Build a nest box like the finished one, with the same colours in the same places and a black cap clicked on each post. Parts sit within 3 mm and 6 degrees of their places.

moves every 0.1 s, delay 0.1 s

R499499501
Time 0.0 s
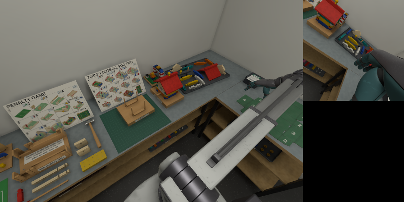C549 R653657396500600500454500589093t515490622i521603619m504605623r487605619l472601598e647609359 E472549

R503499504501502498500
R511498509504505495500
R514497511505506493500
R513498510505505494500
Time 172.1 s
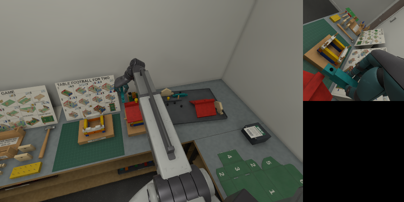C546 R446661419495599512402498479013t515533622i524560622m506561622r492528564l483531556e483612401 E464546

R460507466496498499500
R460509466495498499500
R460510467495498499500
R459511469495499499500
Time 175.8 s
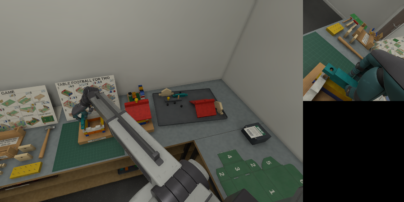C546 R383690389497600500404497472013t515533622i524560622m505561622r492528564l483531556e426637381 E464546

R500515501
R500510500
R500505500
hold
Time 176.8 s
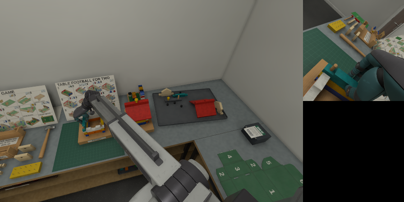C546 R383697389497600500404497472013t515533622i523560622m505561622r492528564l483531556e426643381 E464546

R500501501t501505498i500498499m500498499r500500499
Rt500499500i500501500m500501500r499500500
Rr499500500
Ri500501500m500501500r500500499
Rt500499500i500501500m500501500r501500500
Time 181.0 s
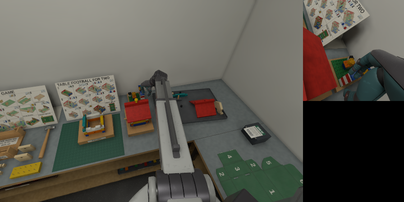C546 R489683445499600501424499565032t514524622i524571623m507571623r492532578l482532570e513631404 E464546

R547509527500512500500
R547510526500512499500
R546511527500512499500
R546511527500513499500
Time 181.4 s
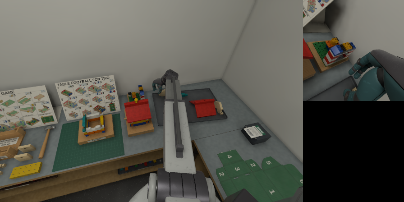C546 R510687456499600501438499578032t514524622i524571623m507571623r492532578l482532570e528634412 E464546

R546512526500513499500
R546513526500513499500
R545514526500513499500
R544515526500513499500
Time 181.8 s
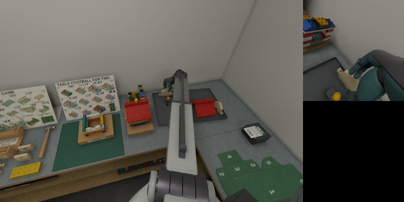C546 R531692468500600500454500589032t514524622i524571623m507571623r492532578l482532570e543639421 E464546

R544518526500514499500
R542521525500515500500
R538524523501515500500
R530526518501512499500
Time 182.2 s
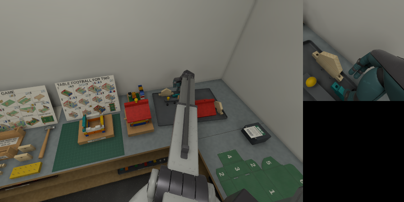C546 R551700479499600500474500597032t514524622i524571623m507571623r492532578l482532570e556646430 E464546

R519526512500508499500
R509520506500504499500
R502514502
R500506501
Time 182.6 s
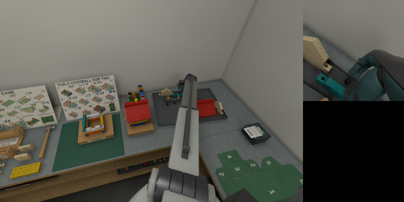C546 R561711485499600500487500599032t514524622i524571623m507571623r492532578l482532570e561655434 E464546

hold
hold
R498500500
hold
hold
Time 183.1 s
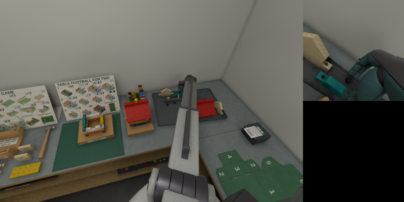C546 R561713485500600500487500599032t514524622i524571623m507571623r492532578l482532570e561657434 E464546

R498500500
R498500499
hold
hold
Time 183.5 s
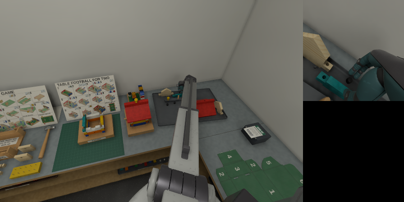C546 R560713485500600500487500599032t514524622i524571623m507571623r492532578l482532570e561657434 E464546

hold
R503503499
R508507497
R509513497500501500500
R506518497t501502500m500499500
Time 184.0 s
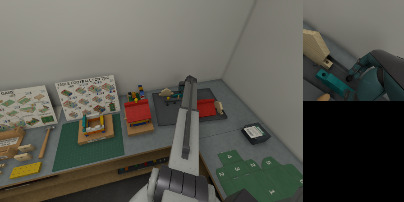C546 R562714484500600500487500599032t514524622i524571623m507571623r492532578l482532570e563658434 E464546

R503517499t501505500i500497500m500496500
R500512500t500508500i500493500m500492500
R499506500t500510500i500490500m500490500
Rt500501500i500495500m500498500
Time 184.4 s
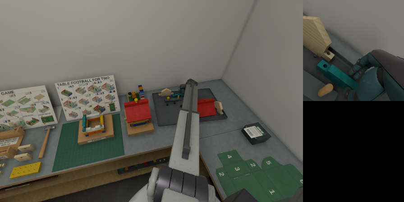C546 R564721483500600500488500599025t515528622i524568623m507567623r492532578l482532570e564664433 E464546

R499500500t501506498m500498499r500499498l501500499
Rt501513495i499496499m499494497r500499496l501499497
Rt502522492i498491497m499489496l502499496
Rt502519493i498490497r500499496l502499496
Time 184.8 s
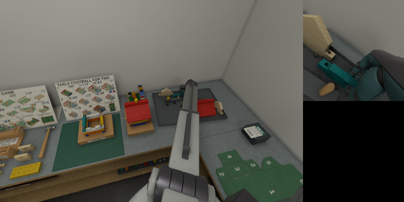C546 R564722483500600500488500599015t515534621i524563623m506563622r492531577l482532569e564665433 E464546

R499498500t502517493r500499496l502500496
R499497500i499490497r500499496l501499496
R499494501r500499496l501499496
R499493501r500499496l501499496
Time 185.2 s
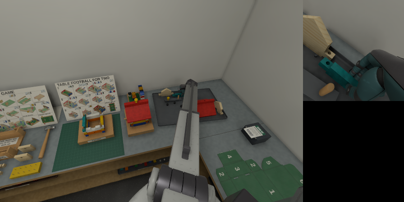C546 R564721483500600500488500599013t515535621i523563623m506562622r492530573l484531564e564664433 E464546

R499495500r500499496
Rt501517493r500499496l500500498
Rr500499496l500501498
hold
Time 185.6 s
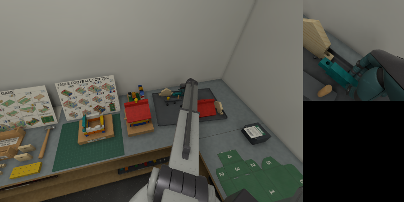C546 R564719483500600500488500599013t515535621i523563622m506562622r492529568l484530559e564662433 E464546

R499499500m500490496r500500496l500501499
R499494500
R497487500
R492477498
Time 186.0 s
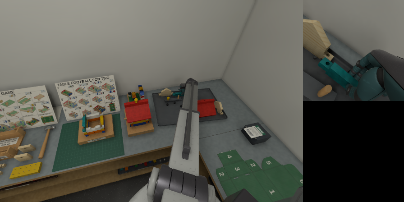C546 R564718483500600500488500599013t515535621i523563622m507562622r492528565l483531557e564662433 E464546

R484470496
R472469491
R462471486500502500500
R456475483500505500500
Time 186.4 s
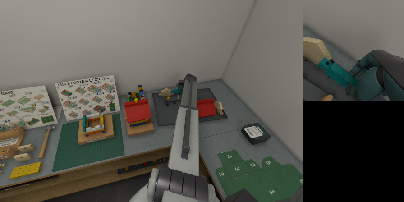C546 R557706481500600500488500599013t515535621i523563622m507563622r492528565l483531557e558651430 E464546

R456477482500507500500
R456479481501508501500
R456480480502509502500
R456479479502509502500
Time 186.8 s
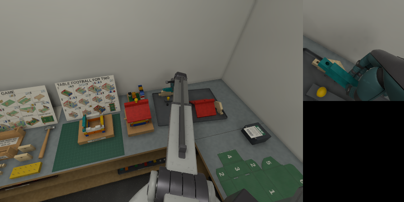C546 R538696473500600501498499600013t515535621i523563622m507562622r492528565l483531557e539642420 E464546

R456479478502509502500
R456479478502509503500
R457478478502509504500
R458478477502509504500
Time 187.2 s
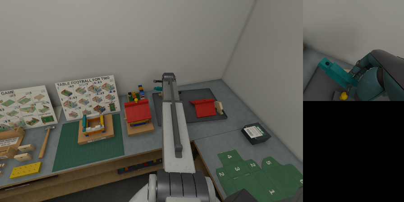C546 R519687463497600505512495599013t515535621i523563622m507562622r492528565l483531557e520635408 E464546

R458479477503509504500
R459478477503509504500
R459478476502509504500
R459479476502509504500
